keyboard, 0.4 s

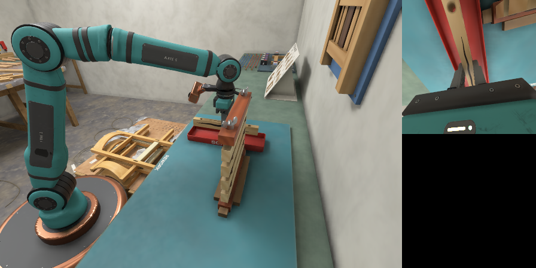R 80 406 701, 0 100 0, -34 0 -94, 19. Camera 1270, -2 54 84, 100 4 0

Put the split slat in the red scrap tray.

> f5 x19
